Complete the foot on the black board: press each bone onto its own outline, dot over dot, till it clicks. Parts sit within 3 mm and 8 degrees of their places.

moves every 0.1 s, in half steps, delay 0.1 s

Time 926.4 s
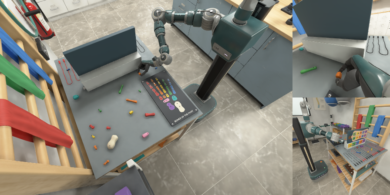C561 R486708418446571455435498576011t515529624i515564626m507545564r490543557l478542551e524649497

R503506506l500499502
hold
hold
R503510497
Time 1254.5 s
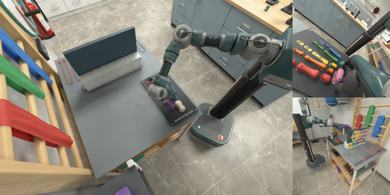C561 R533707363500600502587499549027t515517624i515574626m506545563r490543556l478542550e548622409

R504512499
R503508500
R501506501
hold
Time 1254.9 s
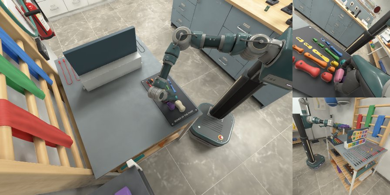C561 R533711363500600502587499549027t515517624i515574626m506545563r490543556l478542550e548624407

R503500500
hold
hold
Rt501505499i500495499
Rt500501500i500499500
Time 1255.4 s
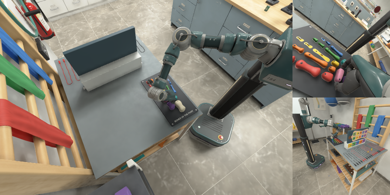C561 R533711363500600502587499549027t515517624i515574626m506545563r490543556l478542550e548624407

Rt500499500i500501500
Rt499498500i500502500
Rt500498500i500502500
Rt500497500i500503500
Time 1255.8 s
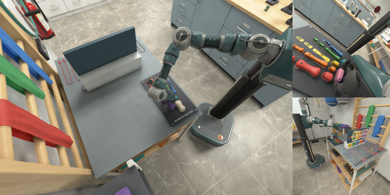C561 R533711363500600502587499549030t515515624i515576626m506545563r490543556l478542550e548624407

Rt500498500i500504500m500499502r500499501l500499501
Rt500499500i500503500m500499505r500500503l501497503
Rt500501500m500500506r500499504l500499504
Rm500500506r500498507l501498504
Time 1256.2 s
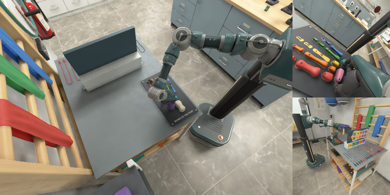C561 R533711363500600502587499550033t515513624i515579626m506544565r490542557l478541552e548624407

R503494500m500500506l501499505
R503484500m500499505r500499504
R503474500r500500502l500501503
R503470503r500500502l500500502
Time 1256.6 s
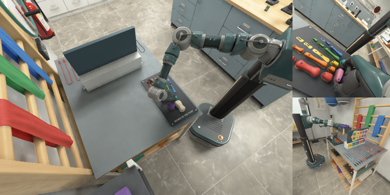C561 R533709363500600502587499550032t515514624i515580626m506544573r490540564l479539558e548623408

R500474500499500501500t500505501i500495500m500500501
R494486494497500500500
R493494496497500500500t500505500i500494500
R497498497t500505500i500494500
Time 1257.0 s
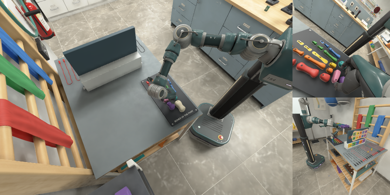C561 R532705362500600501587500549026t515518625i515576626m506543574r490540566l479539559e548622409

Rt500505500i500494500
Rt500504500i500494500
Rt500505500i500494500
Rt500505500i500493500
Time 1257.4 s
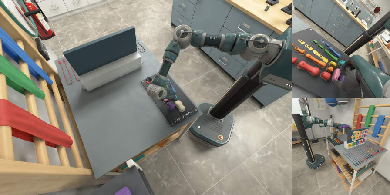C561 R532705362500600501587500549018t515523625i515570626m506543574r490540566l479539559e548622409

Rt500505500i500493500
Rt500506500i501493500
Rt500505500i501493500
Rt500506500i501493500
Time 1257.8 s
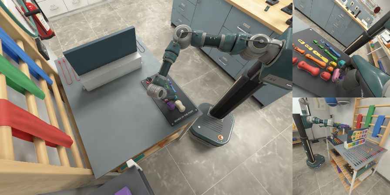C561 R532705362500600501587500549008t515529625i516561626m506543574r490540566l479539559e548622409

Rt499506500i500493500
Rt499506499i500493499
Rt500506499
Rt500505500
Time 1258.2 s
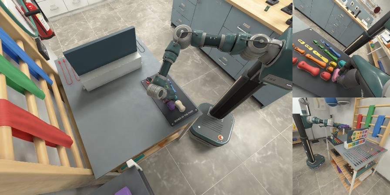C561 R532705362500600501587500549000t515537624i516552626m506543574r490540566l479539559e548622409

Rt500504500i500499500
Rt500505500
R503502500t501505498i501494498m500500499
R503506500t501505498m500500497r500500497l500501498
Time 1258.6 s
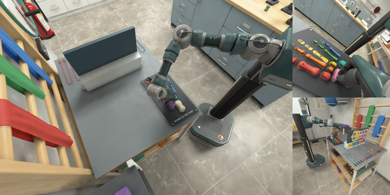C561 R532705362500600501587500549000t515540625i516552626m506543574r490540566l479539559e548622409

R503512503e497498494
R503516503t500504499i500499500e496498490
R501520501m500500501r500500501
R500526500t500505499i500502501l501500501
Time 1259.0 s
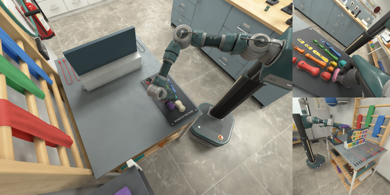C561 R532706362500600501587500549000t515537625i517548625m506544572r490540563l478540557e548622408

R500528500t501505499
Rt501504499i500503501m500500501r500500501
Rt501505499
Rt500506498
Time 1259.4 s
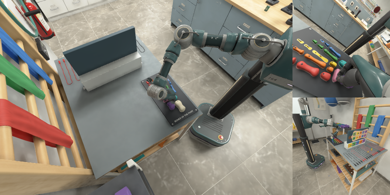C561 R533706362500600501587500549000t515537626i518548624m506543573r490540565l479540558e548622407

Rt500505498
hold
Rt500506498i500502500
Rm500500499r500500499
Rt500508498i500500499m500500498r500500498l500500499
R497514500m500500497r500500497l500500498
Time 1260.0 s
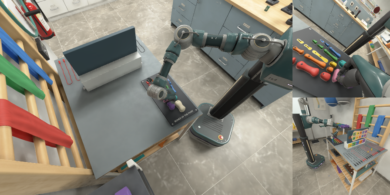C561 R533706362500600501587500549000t514538625i518548624m506544573r490540565l479540558e548622407

R496496499499502501500t501506498i501500500m500500497
R499484499499516501500t501502499i500503501m500500499
R503474497500532500500t500492500i499510502m500500502r500500502l500500501
R504468493500546500500t500484500i498518501m500500504l500500502
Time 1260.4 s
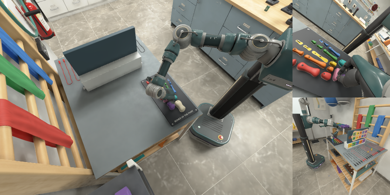C561 R531705362500600501591500542000t515540624i518553625m506544570r490540562l479540557e548621409

R501466487499558501500t500483500i498517500l500499502
R499470482497562500500t500489500m500500502r500500502l500500502
R496474476499564499500t500496500l500500501
R495480472500564500500
